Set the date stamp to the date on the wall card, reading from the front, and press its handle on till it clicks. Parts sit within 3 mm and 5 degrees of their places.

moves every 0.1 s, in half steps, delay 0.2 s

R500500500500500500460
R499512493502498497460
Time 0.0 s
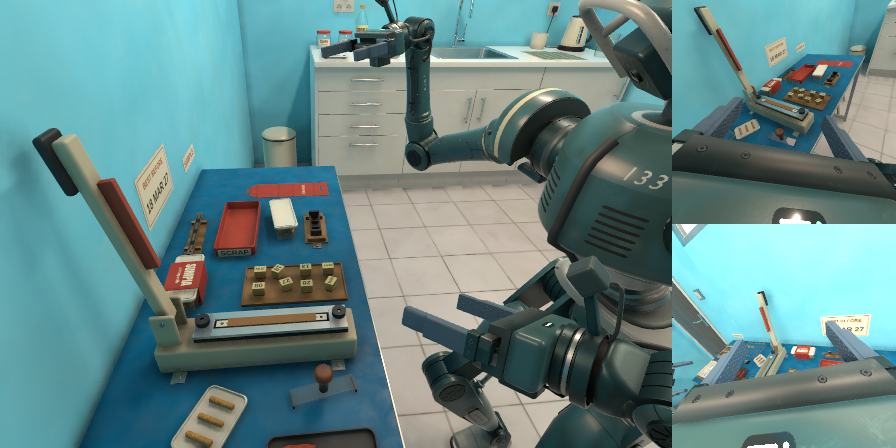C533 R501534457418513444445509583110e561601493 L530581330431524568571540558110e621613263

R500532479508492490460
R498558462514486483460
R498582451518482476460
R498596442522480473460
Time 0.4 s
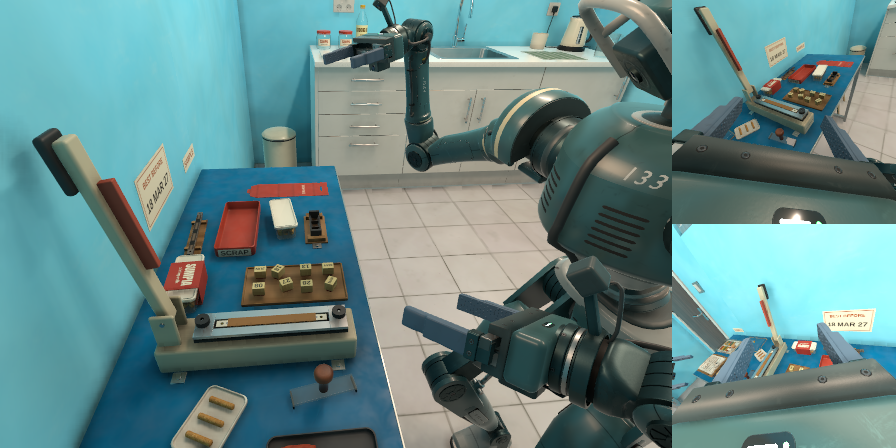C533 R501539455421519442442508581084e562601493 L530581330431524568571540558110e621613263

R499600440525478472461
R499600440526478473500
R499600440527478476500e502500501
R501600441529478477500e496494500
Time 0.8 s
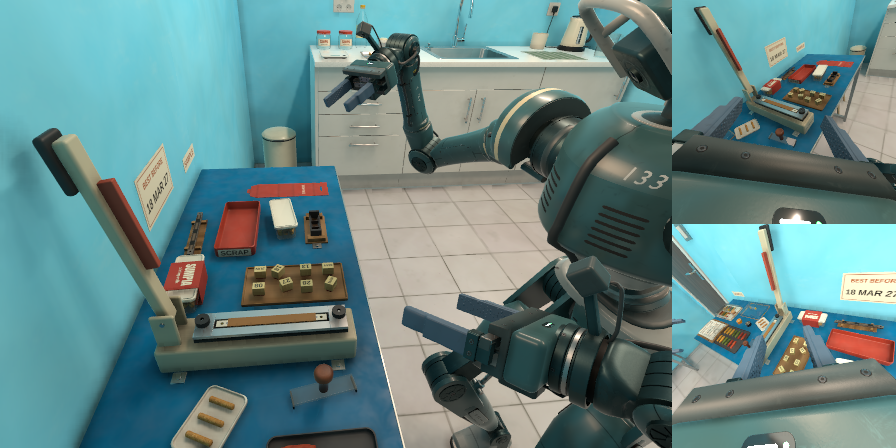C533 R500559442436544437432507573048e564603493 L530581330431524568571540558110e621613263

R500598443529478477500e490488501
R499596444531478478500e482484499
R499598444530478480500e474488490
R501598445531478481500e464496478
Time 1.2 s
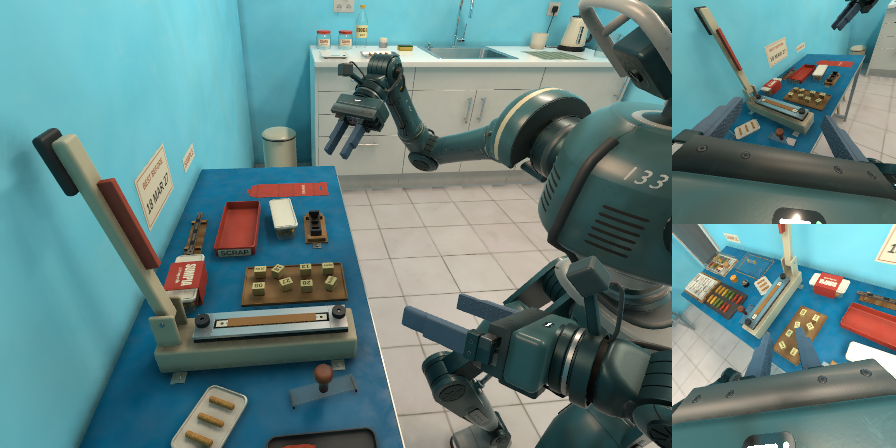C533 R500581430455566440422505563032e563602494 L530581330431524568571540558110e621613263

R501598445533478482500
R501596445534478485500
R500596447533478486500
R500594452530480487500
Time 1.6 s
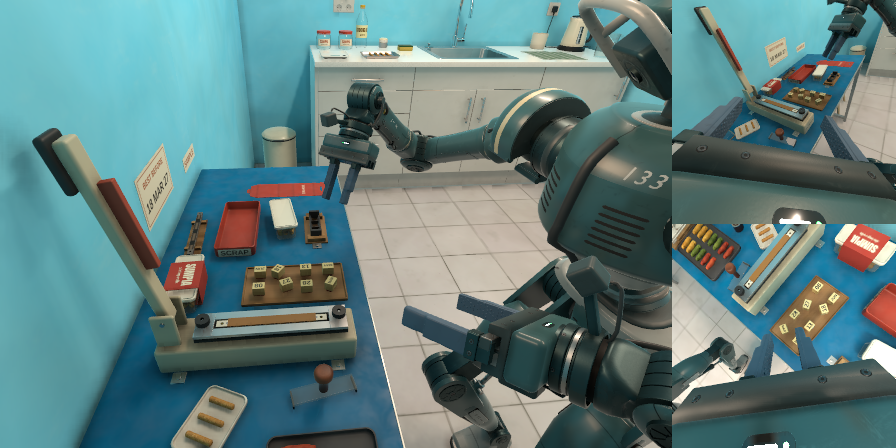C533 R500601418475584452414503551032e556601489 L530581330431524568571540558110e621613263

R499590461526484490500
R499574474519490495500
R501554487510494499500
R500532496
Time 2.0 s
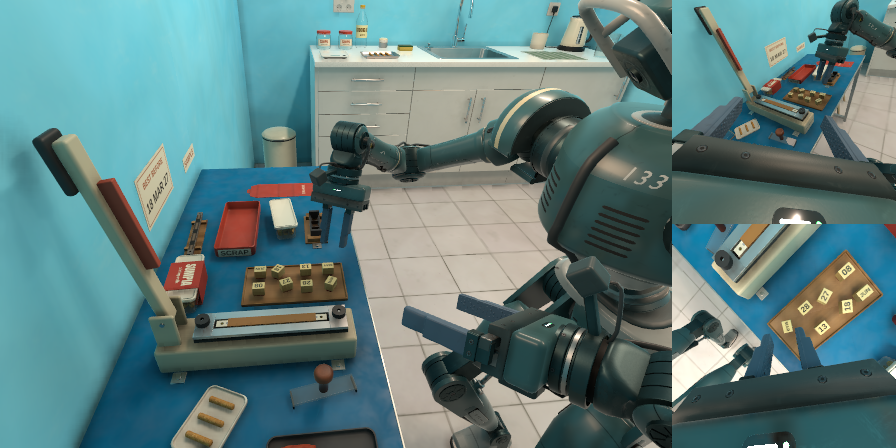C533 R500621409487594469408501539032e548604479 L530581329431524568571540558110e621613263

R501514498
R500502500e502508497
hold
hold
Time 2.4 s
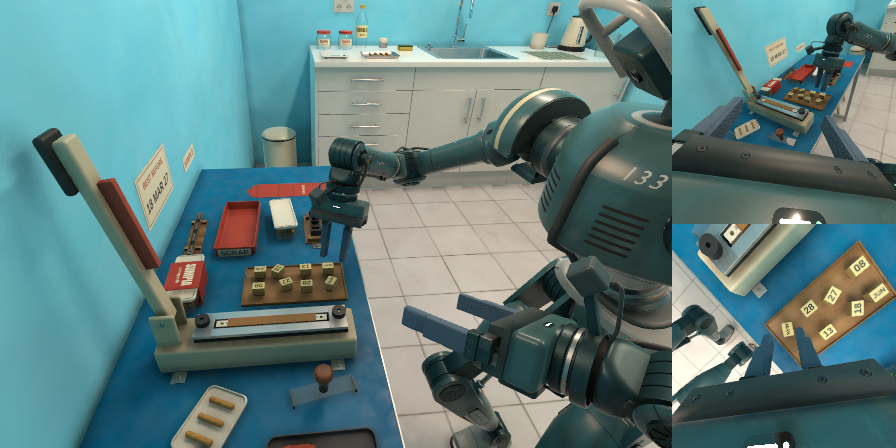C533 R500627408488595471407500537032e548606478 L530581330431524568571540558110e621613263

R500502500
R498518499
R497538498500502500500
R497552498
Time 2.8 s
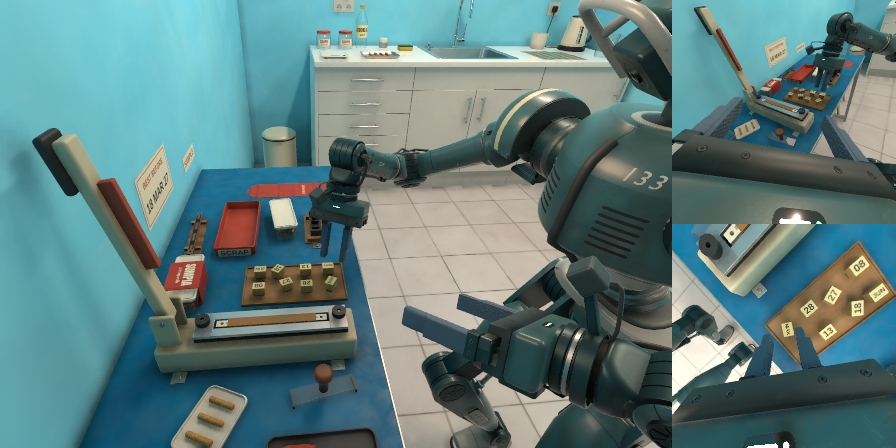C533 R500627408488595471407500537032e549607477 L530581330431524568571540558110e621613263

R497556498500502500500
R497550498
R498542499
R500530500
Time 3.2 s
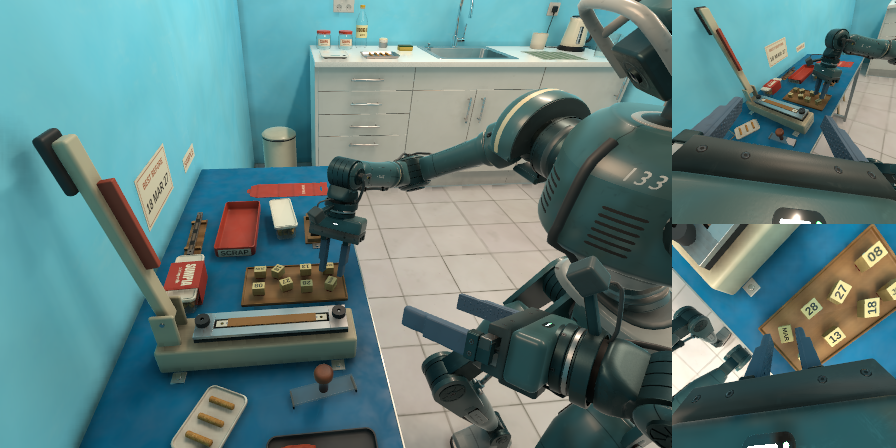C533 R499638408488595471408500539032e551610478 L530581330431524568571540558110e621613263

R500518500
hold
R500502500
hold
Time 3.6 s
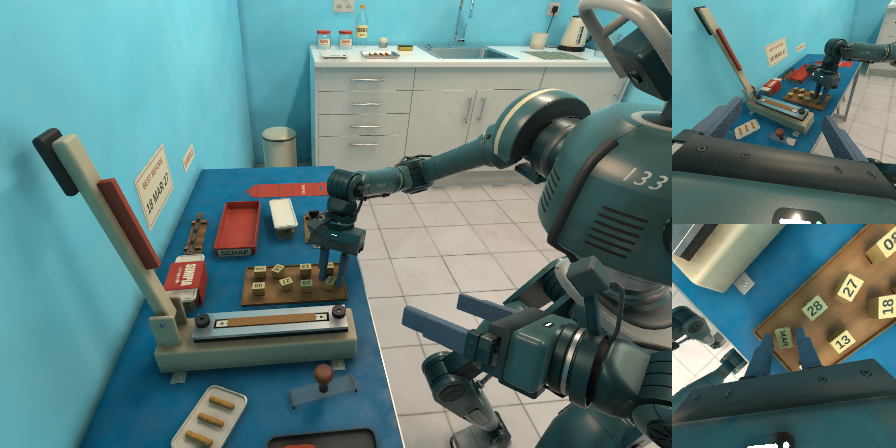C533 R499643407488595471408500539032e553612478 L530581330431524568571540558110e621613263

hold
R500498500500500500468
hold
hold
hold
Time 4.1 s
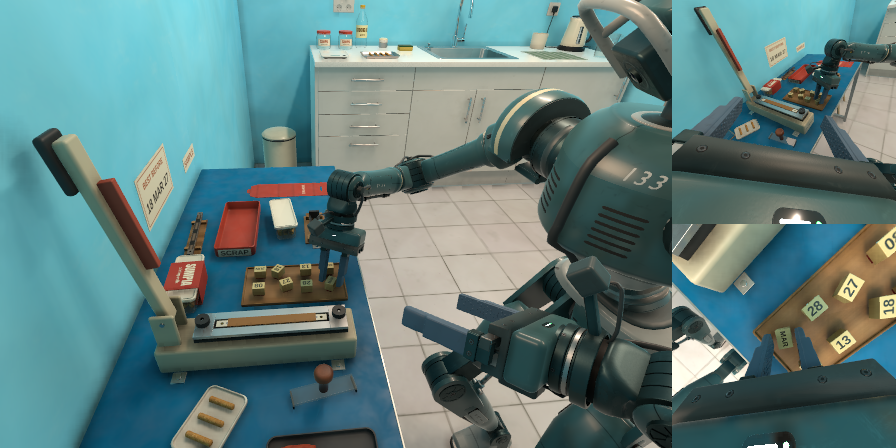C533 R499644407488595471408500539027e553612478 L530581330431524568571540558110e621613263

R500496500
R500478500
R499454502
R496428511500498500500
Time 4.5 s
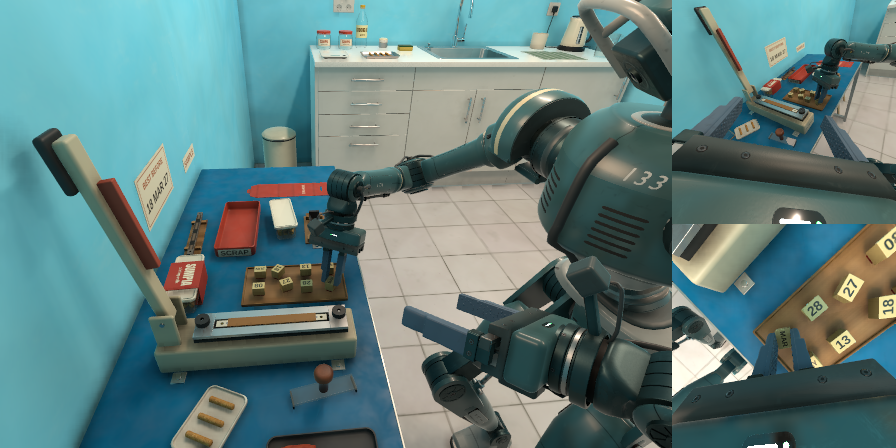C533 R499643407488595471408500539019e553612478 L530581330431524568571540558110e621613263

R493414528500494500500
R489432560500486500500e497466526
R483462587501478498500
R481490604499474497500
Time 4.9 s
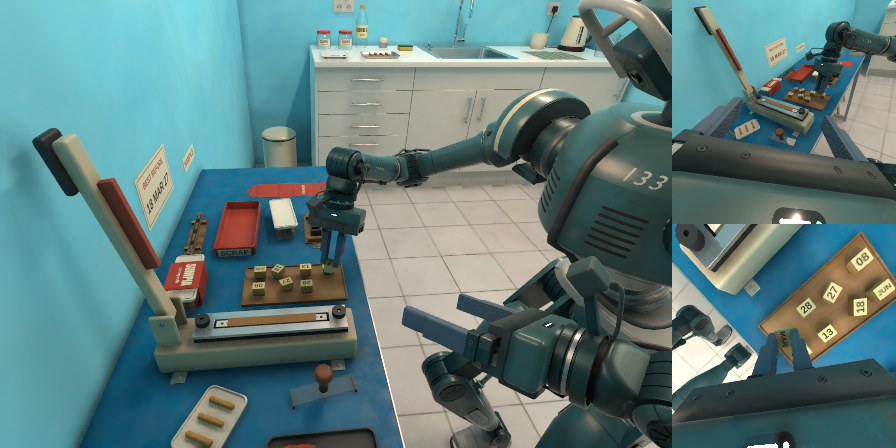C533 R498630410488595471407500537019e550607479 L530581329431524568571540558110e621613263

R479500607500472500500
R481506608500474500500
R481506608500474500500
R480506610500472500500
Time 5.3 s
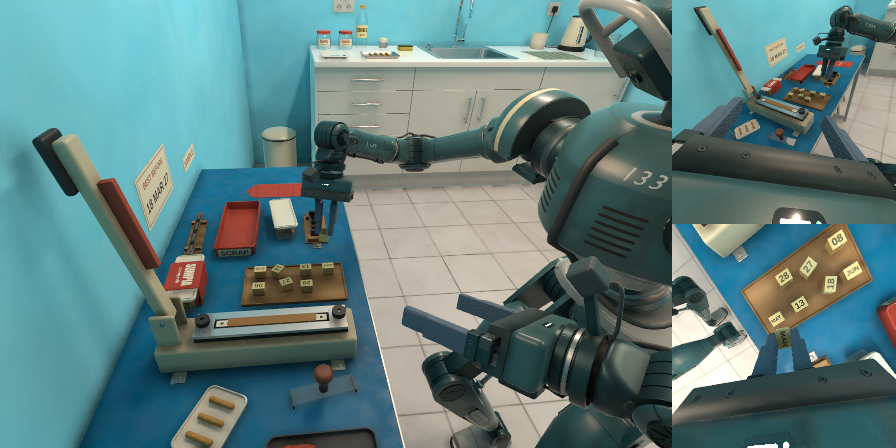C533 R494625431494595469402500520019e554600489 L530581330431524568571540558110e621613263

R479508607502472501500
R481516599502474501500
R484524590502478501500
R489530560500484500500
